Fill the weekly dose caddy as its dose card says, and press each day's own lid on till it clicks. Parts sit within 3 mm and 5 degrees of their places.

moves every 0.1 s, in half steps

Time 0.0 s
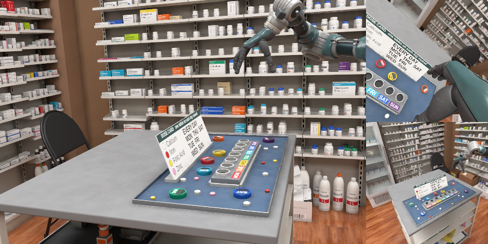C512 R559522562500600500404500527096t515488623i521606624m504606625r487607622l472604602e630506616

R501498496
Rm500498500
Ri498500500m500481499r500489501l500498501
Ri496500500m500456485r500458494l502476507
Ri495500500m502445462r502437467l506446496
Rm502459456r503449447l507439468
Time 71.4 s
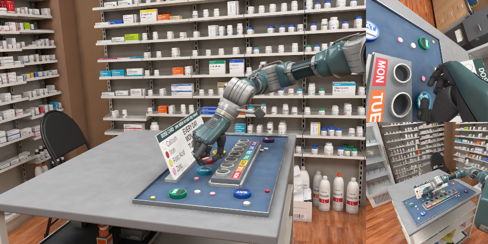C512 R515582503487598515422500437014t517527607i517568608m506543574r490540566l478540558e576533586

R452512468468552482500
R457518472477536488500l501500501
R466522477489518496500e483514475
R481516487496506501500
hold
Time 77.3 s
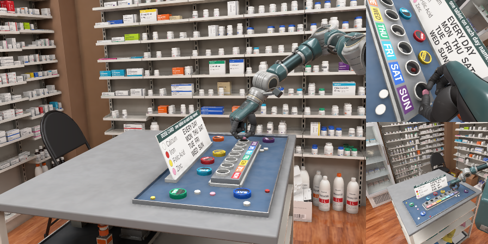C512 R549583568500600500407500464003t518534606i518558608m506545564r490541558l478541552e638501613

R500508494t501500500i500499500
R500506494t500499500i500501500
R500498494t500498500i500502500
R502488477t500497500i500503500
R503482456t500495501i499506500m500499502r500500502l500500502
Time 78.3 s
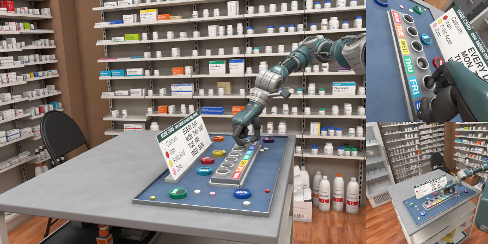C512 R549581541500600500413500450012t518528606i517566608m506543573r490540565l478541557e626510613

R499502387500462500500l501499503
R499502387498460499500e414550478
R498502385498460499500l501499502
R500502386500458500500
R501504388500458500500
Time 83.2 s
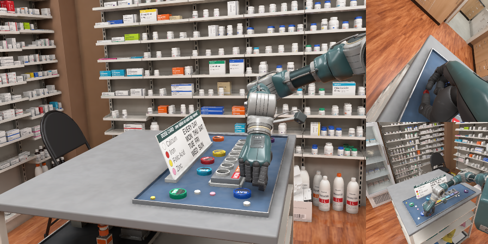C512 R546589472500600500468500405001t518535606i518557607m506544570r491540562l479539556e570542575

R447468547i500497499m500500497l501501498e508460532
R434470560t500504499m500500497r500500497l500500498
R431472565i501497499m500500497l500500498
R433476563m500500497r499501498l500500498
R443488552
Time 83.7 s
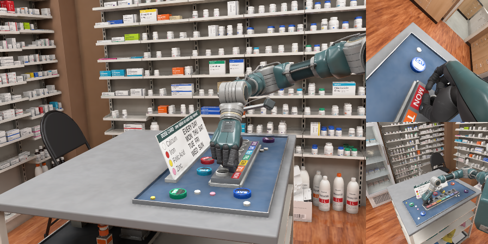C512 R531582485500600500468500405000t518535606i519557608m506544566r491540559l479540553e573534583

R457502538
R476506521i500496498m500501499r500501499l500501499
R490504509
hold
hold
hold
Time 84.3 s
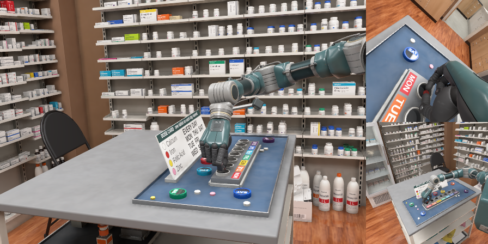C512 R524583491500600500468500405001t518535606i518557608m506545564r490541558l478541552e574533584

R503504497t500502499i500498499
R504506495t500500499i500499500
Rt500499500i500501500
R505496493t500498500i500502500
R506486483t500497501i499504500
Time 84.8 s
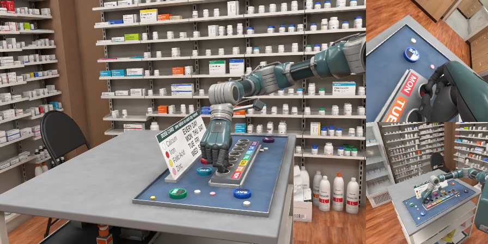C512 R524583490500600500468500405003t518534606i518559608m506545564r490541558l478541552e573534584

R508480467500506500500t500492501i499509500m500499505r500500502l500500503
R514484443500524500500i499509500m500500506l500499503
R520494426502544501500t499494501m500500506r500499506
R522500421501558503500t499498500m500500505l500500502
R518502424501564503500m500499504r500499504l500500502
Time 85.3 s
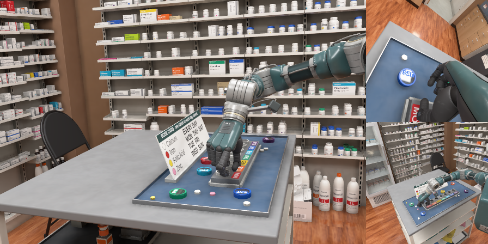C512 R528581475500600500440500420015t517526607i517568608m506544572r490540564l478540556e567535575

R519504428499566502500t500500499r500500502
R517504428499566502500r500500502l500500502
R520508424499564502500e466532399
R519512422499556502500l501499502e470528392
R517516434499536502500e481522415
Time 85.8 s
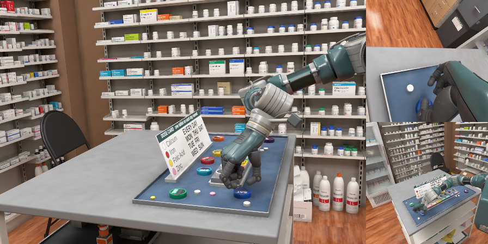C512 R533583456500600499407500462015t517526606i517568608m506543574r490540566l479540559e559544552

R514522454
R508514477502504501500
R505506493
R503500497500500500500
R503500499
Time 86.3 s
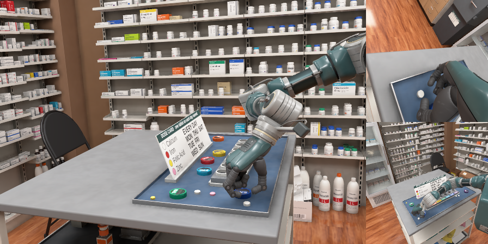C512 R534586452500600500406500466015t517526606i517568608m506543574r490540566l479539559e558546544

R501502498
R503514499
R503528497
R503532499
R503528499
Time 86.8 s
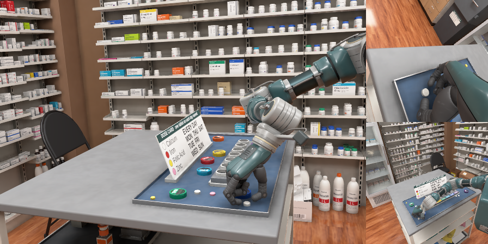C512 R534591452500600500406500465015t517526606i517568608m506543574r490540566l479539559e559548544

R503516499
hold
hold
Rt500505500i500496501
R503502499
hold
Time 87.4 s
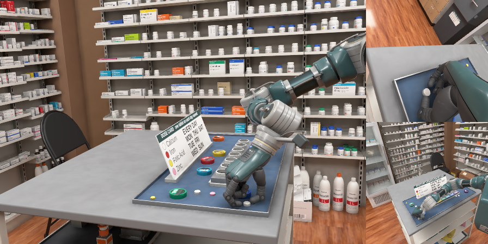C512 R534592452500600499406499466010t517530606i517566607m506543574r490540566l479539559e560549545

Ri500495500
Rt500501500
Rt500501500i500495500
Rt500502500i500496500
Rt500503500i500496501
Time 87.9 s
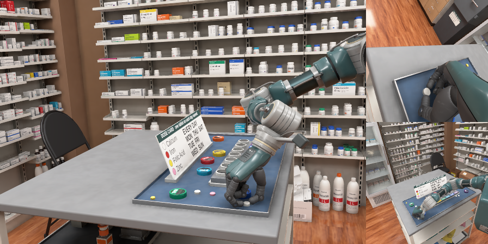C512 R534592452500600499406499465005t517532606i518561607m506543574r490540566l479539559e560549545

Rt500503500i500495500
Rt500500499i500499499
R506502500t501502498i501497498m500500497r500500497l500500498
R504494506
R499482515t501503499i501496499m500500497r500500497l501500497
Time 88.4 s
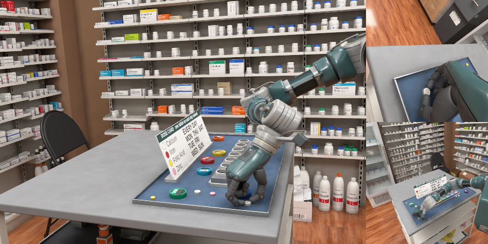C512 R534591453500600500406500465004t518533606i519560607m506543571r490540563l479539557e560549545

R492472533m500500497r500500497
R486472552500502500500t500503499m500500497r500500497l501500498
R484472571500504500500t500504499m500500497r500500497l500500498e510474567
R480474582500506500500m500500497r500500497l500500498e516472576
R479474590500506500500e525472581
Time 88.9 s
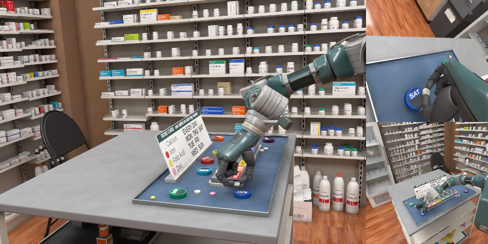C512 R529584469500600499405500468003t517533606i519560608m507543567r491540559l479539554e562544559

R479478590500506500500i500496498m500501498r500501498l500501498e532476579
R481482584500506500500e532476571
R484490575
R486498557m500500499r499502499l500501500
R490508539
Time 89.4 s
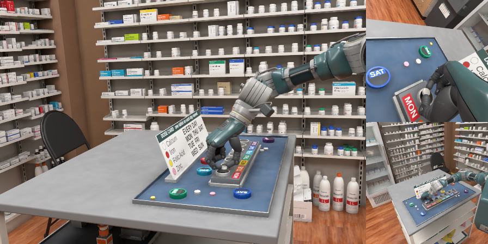C512 R524582488500600499404500471004t517533606i518560607m506544565r490542557l479541552e569539576

R495508520
hold
hold
hold
R503504497t500502499i500498499
R502508494t499500500i500499500
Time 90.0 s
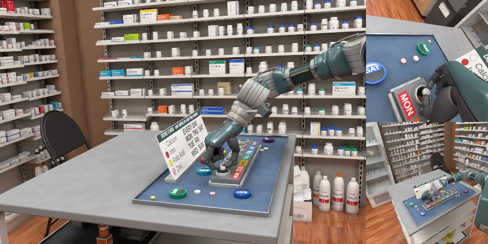C512 R523583490500600499404500471004t517533606i518560608m507544565r490542557l478541552e571539578

R502506494t500499500i500501500
R502498494t500498500i500502500
R498486487t501497500i500503500
R492480474t500494501i499506500m500499503r500500502l500500502
R483486452t500496500i499506500m500500506
